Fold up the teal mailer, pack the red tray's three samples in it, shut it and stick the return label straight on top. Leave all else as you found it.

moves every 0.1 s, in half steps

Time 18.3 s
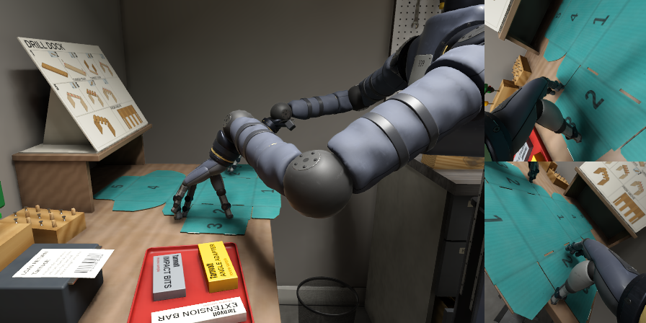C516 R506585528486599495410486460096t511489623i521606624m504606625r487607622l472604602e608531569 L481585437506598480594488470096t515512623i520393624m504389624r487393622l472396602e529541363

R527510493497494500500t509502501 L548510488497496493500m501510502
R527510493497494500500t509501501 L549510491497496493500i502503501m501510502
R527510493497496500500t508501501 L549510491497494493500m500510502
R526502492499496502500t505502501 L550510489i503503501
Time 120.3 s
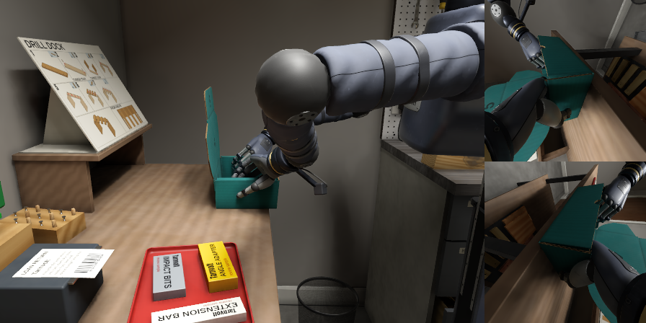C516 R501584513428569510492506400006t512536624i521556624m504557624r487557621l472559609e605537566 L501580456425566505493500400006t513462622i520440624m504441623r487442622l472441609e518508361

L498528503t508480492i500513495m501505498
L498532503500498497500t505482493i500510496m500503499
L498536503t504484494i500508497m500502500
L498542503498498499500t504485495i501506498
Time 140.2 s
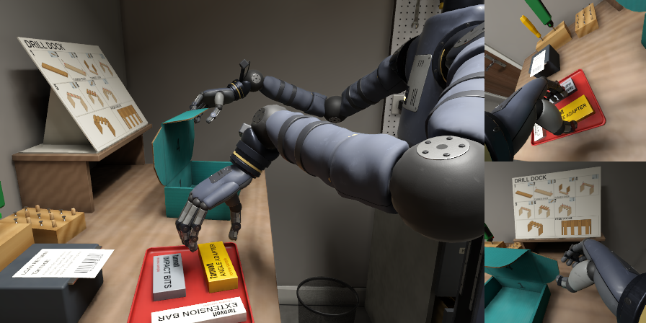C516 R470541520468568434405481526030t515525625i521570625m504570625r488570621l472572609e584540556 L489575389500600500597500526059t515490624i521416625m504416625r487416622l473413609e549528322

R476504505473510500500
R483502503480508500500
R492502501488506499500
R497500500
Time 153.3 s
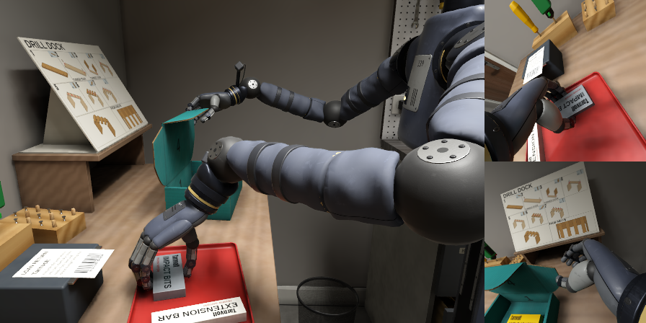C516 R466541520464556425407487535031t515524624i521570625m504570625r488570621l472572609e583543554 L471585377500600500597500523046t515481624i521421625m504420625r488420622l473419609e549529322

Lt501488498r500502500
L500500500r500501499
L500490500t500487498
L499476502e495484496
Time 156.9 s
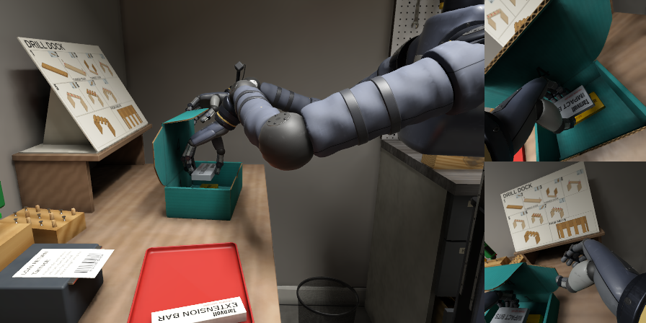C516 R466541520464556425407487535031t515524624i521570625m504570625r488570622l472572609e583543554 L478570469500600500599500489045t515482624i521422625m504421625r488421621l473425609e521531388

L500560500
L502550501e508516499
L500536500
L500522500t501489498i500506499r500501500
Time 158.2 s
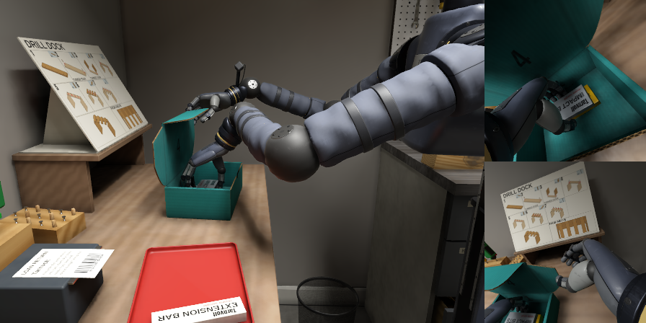C516 R466541520464556425407487535031t515524624i521570625m504570625r488570622l472572609e583543554 L478581469500600500599500489054t515487624i521419625m503418625r488418621l473417609e523536388

L500486500
L500468500l500499500
L500444500
L501428496t501500500
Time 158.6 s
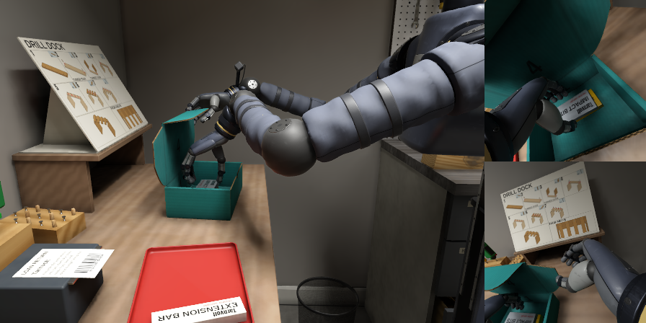C516 R466541520464556425407487535031t515524624i521570625m504570625r488570622l472572609e583543554 L478572469500600500599500489056t515489624i521418625m504418625r488417621l473415609e522534388

L500430483500506500500e484466481
L500442463500512500500t500498500i500501500r500501500l500501500
L496464433500520500500t500499500m500501500
L497484409500528500500m499500500
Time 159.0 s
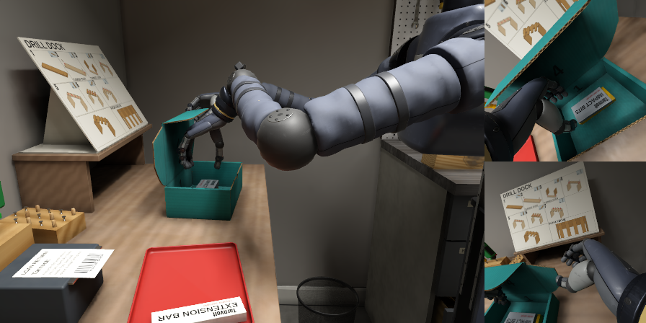C516 R466541521464555425407487535031t515524624i521570625m504570625r488570622l472572609e583543554 L477561458500600500597500477055t515488624i521419625m504418625r488418621l473416609e520528378

L497492399500532500500m500501500
L496492396500534500500t500499500m500500501r500501500l500501500
L497492399500534500500t500495500i500503500m500501500e532482387
L497494399500532497500t500499500i500501500r500501500e537478394
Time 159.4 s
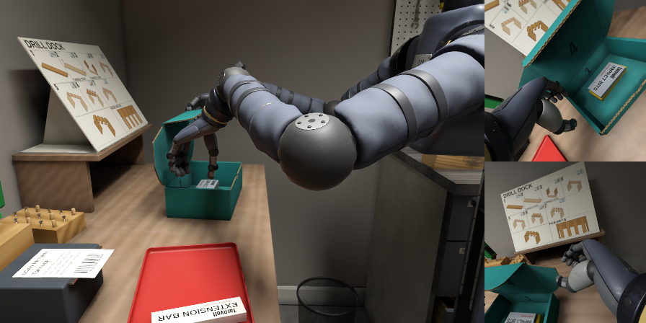C516 R466541520464555425407487535031t515524624i521570625m504570625r488570622l472572609e583543554 L476559436499600500588501453051t515486624i521420625m504419625r488418621l473417609e525527352

L498496400500530497500m500501500e543478403
L501502400500530500500t500501500m500501500r500501500
L508510400500530500500
L517516401500528500500t500499500i500501500r500501500l499501500
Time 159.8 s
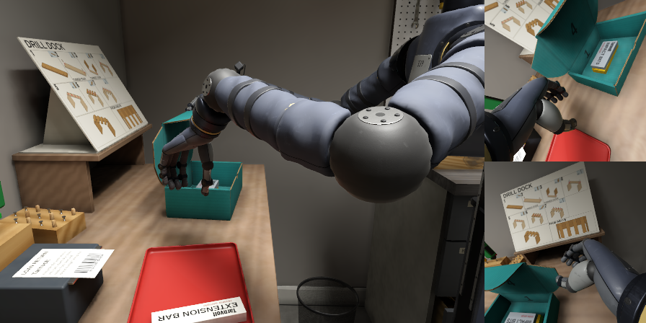C516 R466541520464556425407487535031t515524624i521570625m504570625r488570622l472572609e583543554 L477561413500600500575500434052t515486624i521420625m504420625r488419622l473417609e536522332

L520522404500528500500m500501500
L520524404500526500500r500501500
L519524402500526500500m500501500
L520524401498528499500r500501500l500501500
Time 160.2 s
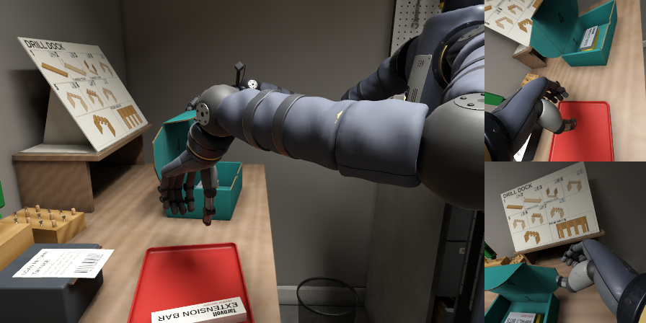C516 R466541520464555425407487535031t515524624i521570625m504570625r488570621l472572609e583543554 L482566391499600500560500420050t515486624i521421625m504421625r488420622l472418609e551518317

L521522402498528499500m500501500
L520522404500526500500r500501500
L520524404500526500500t500495500i500503500m500501500
L519524405500528500500t500499500i500501500l500501500
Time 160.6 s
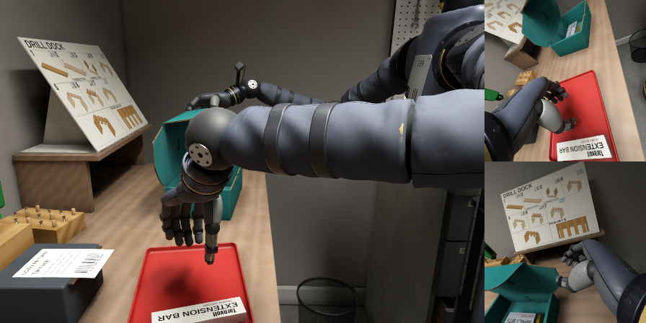C516 R466541520464555425407487535031t515524624i521570625m504570625r488570621l472572609e583543554 L487571370500600500543500410047t515483624i521422625m504421625r488421622l472419609e562513309

L519522412500526500500t500496500i500503500m500502500
L516518423500522500500t500501500i500499500m500501500
L513514445498516499500
L507508466498510499500i500499500m500499500
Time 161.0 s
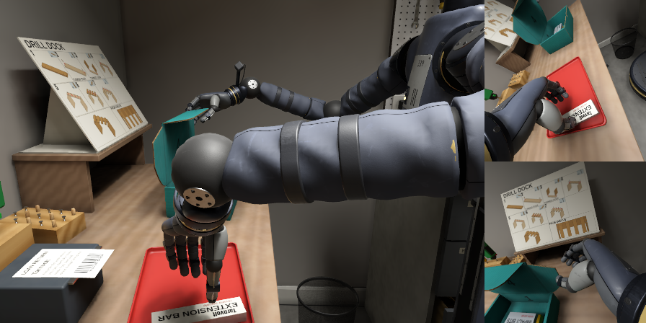C516 R466541520464556425407487535031t515524624i521570625m504570625r488570622l472572609e583543554 L490575355500600500529500404046t515483624i521422625m504423625r488421622l472420609e567510307

L503504482
L503502492500502500500
hold
hold
hold
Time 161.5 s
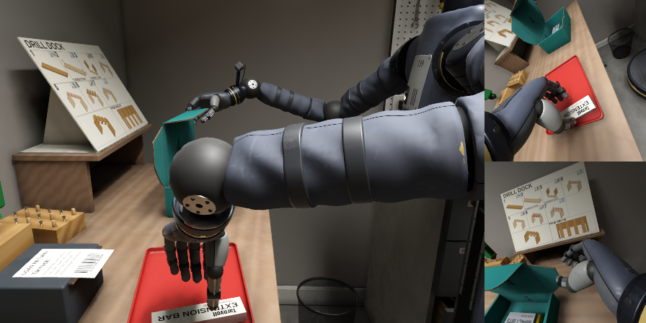C516 R466541520464556425407487535031t515524624i521570625m504570625r488570622l472572609e583543554 L490575353500600500528500404047t515484624i521422625m504422625r488421622l472420609e567510307

L500522500
L500542500
L500540500
L500528500
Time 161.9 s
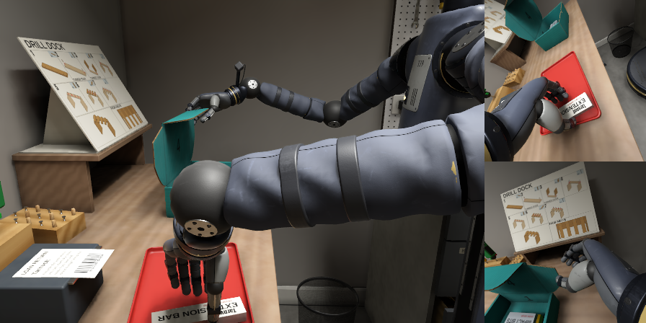C516 R466541520464556425407487535031t515524624i521570625m504570625r488570622l472572609e583543554 L490581353500600500528500404047t515484624i521422625m504422625r488421622l472420609e566512307

L498516506
L497510510t500499500r500501500l500501500
L498514513i500501500m500501500
L497520510t500494500i500504500m500504500r500504500l500503500e492502504
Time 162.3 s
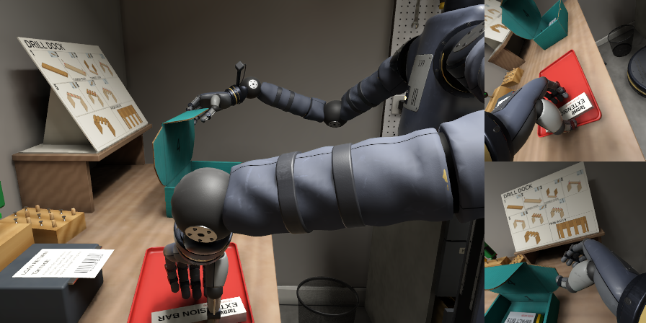C516 R467541520464555425407487535031t515524624i521570625m504570625r488570621l472572609e583543554 L490583355500600499528500404052t515489624i521422625m504422625r488422622l472420609e565514308

L498520506t500494500i500502500m500501500
Lt501488499i500503499m500501499
L500520503t501482498i500505499m500501499
L500520503t501480498i500505499m500502499
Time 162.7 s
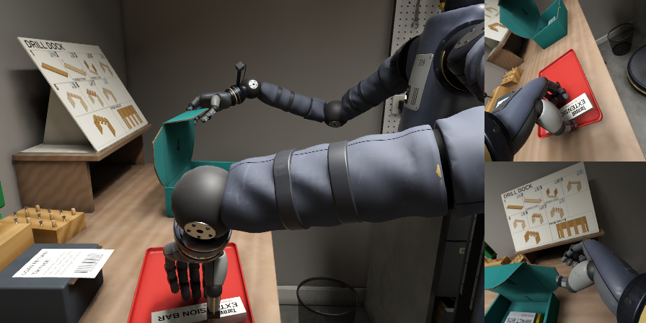C516 R467541520464555425407487535031t515524624i521570625m504570625r488570622l472572609e583543554 L490583355500600498528498404049t515489624i521427625m504424624r488425622l472423609e565513308

Lm500502500
Lt500487498i500504500m500504500r500502500l500502500
Lt499505501i500497501m500500501r499500500l500501500
Lt499507501i500496501
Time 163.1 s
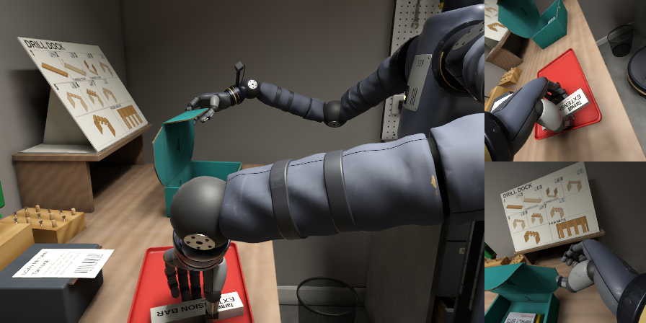C516 R466541520464555425407487535031t515524624i521570625m504570625r488570622l472572609e583543554 L490586355500600500528500404034t516476623i521428625m504427625r488426622l472424609e564514309

Lt499507501r500499500l500499500
Lt499506501i500497501
Lt500499500i500501500m500501500r500503500l500502500
Lt500492499i500505500m500502500r500503500
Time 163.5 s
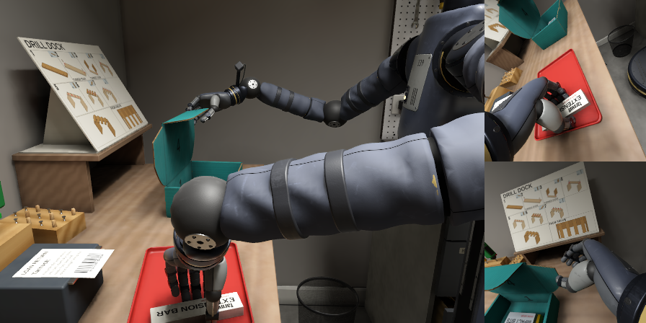C516 R466541520464555425407487535031t515524624i521570625m504570625r488570621l472572609e583543554 L490585356500600500528500404040t515481624i521425626m504426625r487426622l473424609e564514309

L501502496t501485497i500507498m500503499
Lt501485497i500508498m500504499
Lt500492499i500506499r500505500l500506500
Lt500492499i499507500
